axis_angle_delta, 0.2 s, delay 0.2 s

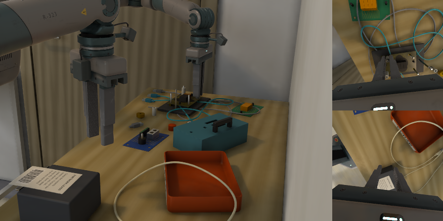R 561 -186 142, -1 0 -100, 89 -46 -1, 42. L 577 479 44, 0 0 -100, -12 -99 0, 13. Base. Camera 944 -843 466, -32 88 -34, 94 35 2

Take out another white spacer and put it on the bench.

right position: 0.0 0.0 0.0
left position: 0.0 0.0 2.8; gripper: 0.9
base: 0.0 0.0 0.0
